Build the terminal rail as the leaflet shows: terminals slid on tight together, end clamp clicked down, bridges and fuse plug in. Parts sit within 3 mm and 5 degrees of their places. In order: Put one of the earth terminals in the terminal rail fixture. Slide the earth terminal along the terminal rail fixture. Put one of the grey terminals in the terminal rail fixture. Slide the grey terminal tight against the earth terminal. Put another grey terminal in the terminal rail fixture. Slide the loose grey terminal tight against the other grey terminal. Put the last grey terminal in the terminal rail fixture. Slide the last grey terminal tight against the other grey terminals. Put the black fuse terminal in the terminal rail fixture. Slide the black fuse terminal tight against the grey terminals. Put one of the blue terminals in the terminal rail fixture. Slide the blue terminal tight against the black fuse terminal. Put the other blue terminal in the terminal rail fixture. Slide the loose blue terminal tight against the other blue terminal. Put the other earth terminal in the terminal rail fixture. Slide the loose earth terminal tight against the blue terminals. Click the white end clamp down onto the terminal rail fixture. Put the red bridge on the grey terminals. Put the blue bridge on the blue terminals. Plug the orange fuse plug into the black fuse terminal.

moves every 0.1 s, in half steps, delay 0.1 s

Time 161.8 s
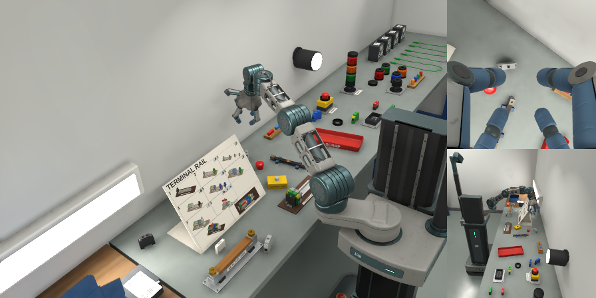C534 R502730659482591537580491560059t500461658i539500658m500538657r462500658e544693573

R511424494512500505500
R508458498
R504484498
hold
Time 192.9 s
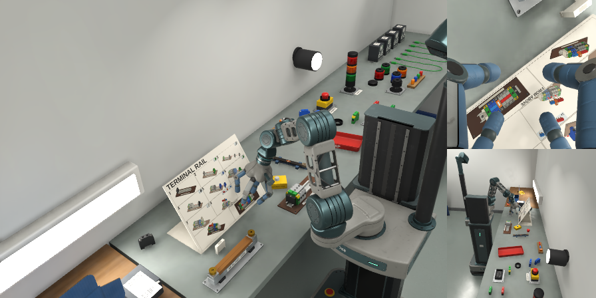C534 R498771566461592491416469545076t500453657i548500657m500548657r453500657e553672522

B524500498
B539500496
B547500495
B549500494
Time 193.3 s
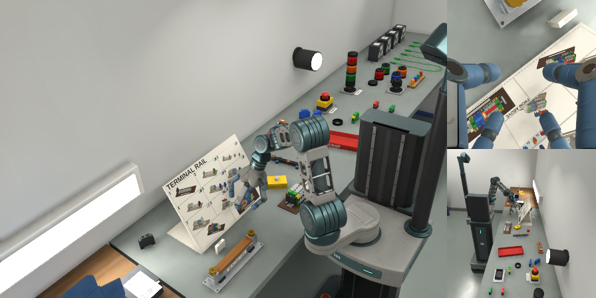C534 R489771555461592491416469546076t500453657i548500657m500548657r453500657e543672511

B544500494
B532500495
B516500498
hold
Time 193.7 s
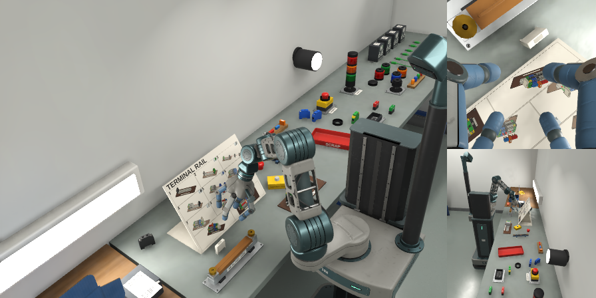C534 R480771545461592492417469547076t500453657i548500657m500548657r453500657e534672500

hold
hold
hold
R470480491501498497500 B500500500
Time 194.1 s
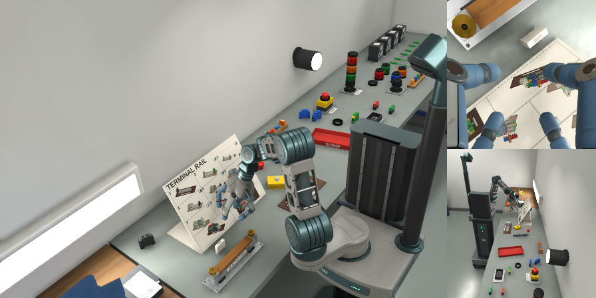C534 R480771545461592492417469547076t500453657i548500657m500548657r453500657e534672500

R440456482504498495500
R425434474508496502500
R424422472512496510500
R424416472510496510500
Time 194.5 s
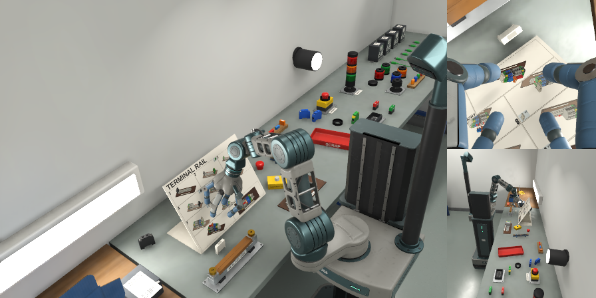C534 R466759541460592496416466543076t500453657i548500657m500548657r453500657e533671494

R423414471509496509500
R423416471508496507500
R423416471508496507500
R418420473508496507500
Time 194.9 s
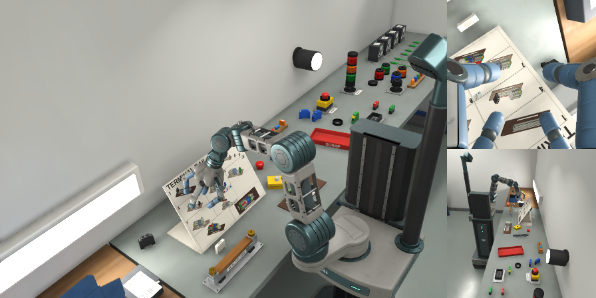C534 R449741535456590501417459538076t500453657i548500657m500548657r453500657e531670490

R413426474507496505500
R407432475505496502500
R401442476504498500500
R394464484505498497500
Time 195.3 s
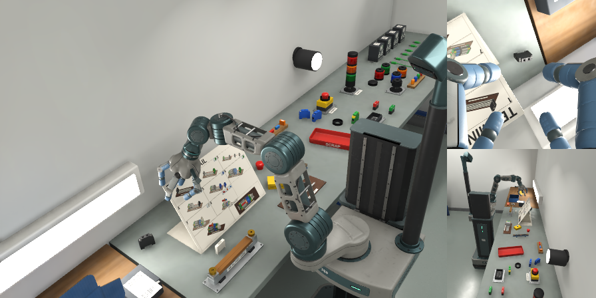C534 R430726530455589504417457534076t500453657i548500657m500548657r453500657e521673494

R390490489505496493500
R397530498505496488500
R411568507505496484500
R433594515503496476500
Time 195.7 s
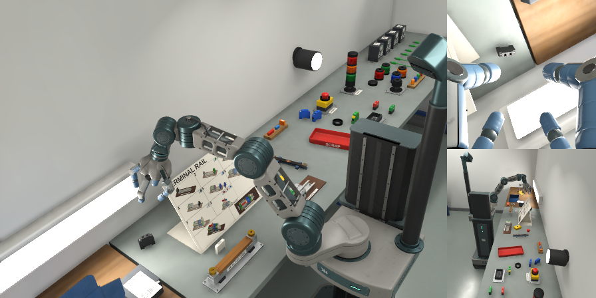C534 R409730529464593506412464531076t500453657i548500657m500548657r453500657e499684502

R451606519502496470500
R468614521501496472500
R479614516503496480500
R490602512503498489500
